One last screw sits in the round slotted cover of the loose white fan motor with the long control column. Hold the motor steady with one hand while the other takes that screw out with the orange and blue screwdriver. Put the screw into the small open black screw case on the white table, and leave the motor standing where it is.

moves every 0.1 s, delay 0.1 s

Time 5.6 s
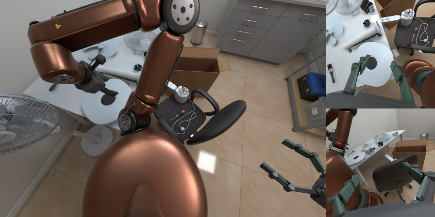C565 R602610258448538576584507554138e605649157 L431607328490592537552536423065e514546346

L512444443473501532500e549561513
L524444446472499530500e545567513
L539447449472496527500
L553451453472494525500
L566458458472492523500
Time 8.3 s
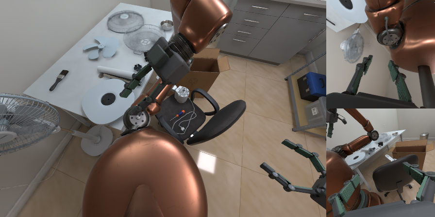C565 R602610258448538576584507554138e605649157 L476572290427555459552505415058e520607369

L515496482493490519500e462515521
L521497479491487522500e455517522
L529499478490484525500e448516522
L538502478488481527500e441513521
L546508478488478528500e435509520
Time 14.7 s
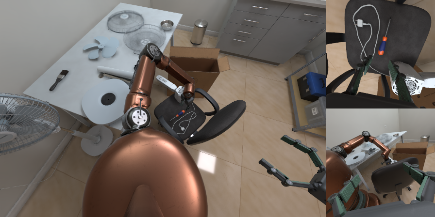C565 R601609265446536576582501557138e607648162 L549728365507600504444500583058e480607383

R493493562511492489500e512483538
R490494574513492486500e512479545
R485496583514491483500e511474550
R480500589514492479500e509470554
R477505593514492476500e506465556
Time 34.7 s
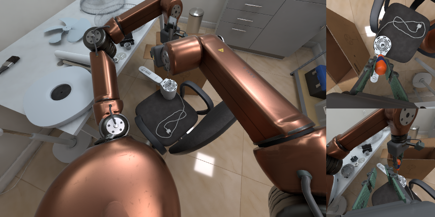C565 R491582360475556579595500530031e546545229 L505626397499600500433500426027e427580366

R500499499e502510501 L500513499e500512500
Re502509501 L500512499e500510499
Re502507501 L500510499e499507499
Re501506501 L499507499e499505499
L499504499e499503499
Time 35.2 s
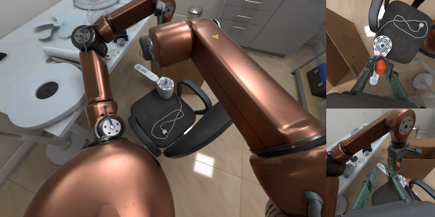C565 R485574357475556579595500530031e540541226 L499624394499600500433499426027e421577363

hold
hold
hold
hold
R499503500500500501500 L500500499
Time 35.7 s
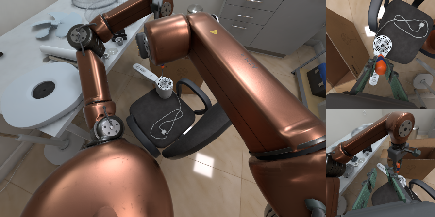C565 R483572356475556579595500530031e539540226 L498623394499600500433500426027e419575362

R494509501498501503500
R486518502496503508500
R478529504493505513500e489505512
R472541506490507519500e485506516
R468551507487510523500e480507519
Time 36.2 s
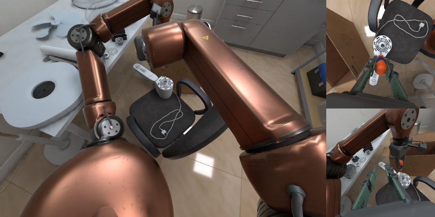C565 R479578357473557577596509527031e537541228 L497623394499600500433500426027e419575362

R468559509485515526500e478510522
R470567510483519528500e474512524
R477574511482524530500e472514525
R486579512482529530500e470516525
R498582513483534529500e470518524
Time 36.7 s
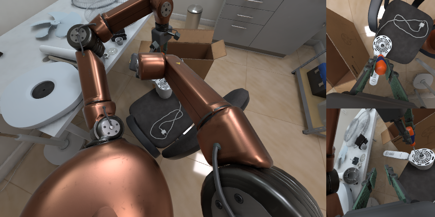C565 R465606362466563570586551497031e527545238 L497623394499600500433500426027e419575362

R511584513484537526500e468519523
R524583512486540523500
R537579509489542520500
R546572506492542516500
R552563502495540513500
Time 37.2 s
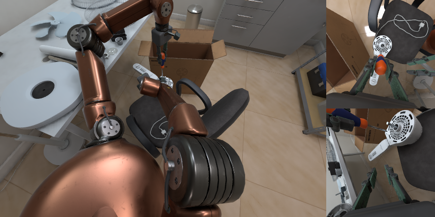C565 R471643368480568570541571443031e513555249 L497623394499600500433500426027e419575362

R554552499498537509500
R552542497500532506500
R546531496501527503500e479512507
R537521496501521502500e483509505
R526513495501514501500e489506503
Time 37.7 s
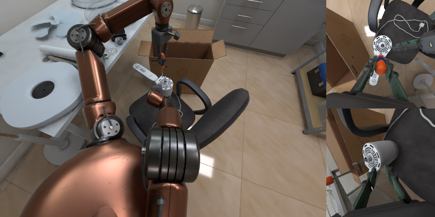C565 R494667368508570571494571430031e502563255 L497623394499600500433500426027e419575362

R513505497501507500500
hold
hold
hold
R500499499
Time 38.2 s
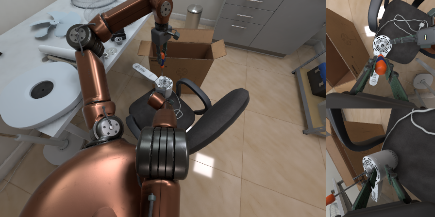C565 R500670367516570570484572432031e499564255 L497622393499600500433499426027e418575362

hold
R500500501
R501501505e495506503
R501503510e489509504
R502502510e489509504
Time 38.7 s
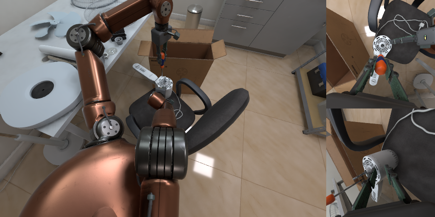C565 R500671367516570570484572432031e498564255 L497622393499600500433500426027e418575362

R501501506e493507503
Re498503501
hold
R499498500
hold
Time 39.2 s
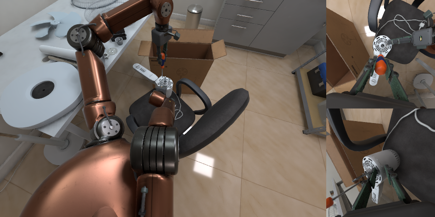C565 R501672370516570570484572432031e495567257 L497623393499600500433499426027e419575362

hold
R500502499
R500504499
R500507499
R500508500
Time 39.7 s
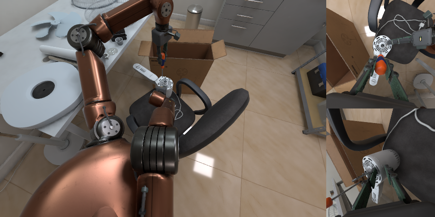C565 R501673371516569570484572432031e496568257 L497623394499600500433500426027e419575362

R500510500
R500511500
hold
R500511500498500501494
R500510500
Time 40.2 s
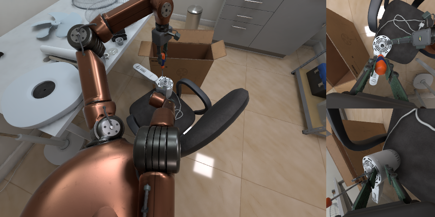C565 R501673371517568572485573434031e497569258 L498623394499600500433500426027e419576363

hold
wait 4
R500510498
hold
hold
L498505500500508499500
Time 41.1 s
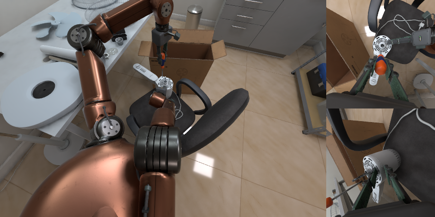C565 R501673371516568572485574434028e497569258 L497623394499600500433500426027e419575363

L497510500500519499500
L496512500500533499500
L499509500500543500500
L500506500500549500500
L500505500500551500500
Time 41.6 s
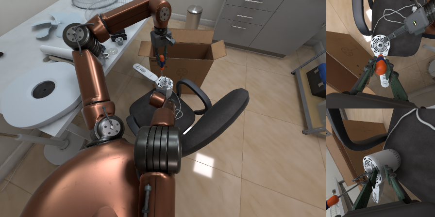C565 R501673371516568572485574434027e497569258 L496627394500600500408500461027e417574361

L500505500501552500500
L500505500501551500500
L501505500500543500500
L500504500500533500500
L500502500500519500500
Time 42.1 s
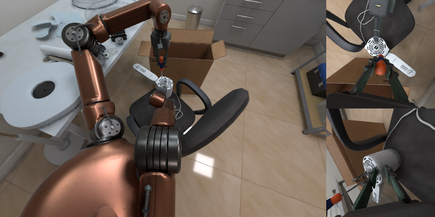C565 R501673371516568572485574434027e497569258 L496629394501600500408501539027e416573361

hold
hold
L501500501
R500511498
hold
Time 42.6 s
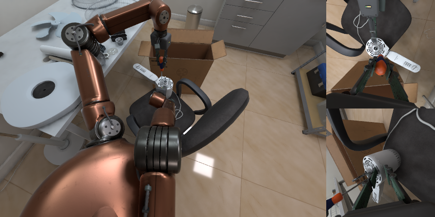C565 R501673371516568572485574434027e497569258 L496629394501600500411500545027e416573361

L500502500
L500504499
L500506500
L501507500
L500507500
L500508500
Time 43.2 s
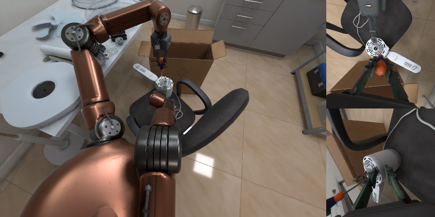C565 R501673371516568572485574434027e497569258 L497631394501600500411501545027e416573361

L500507501
L501507501
L500501501
hold
hold
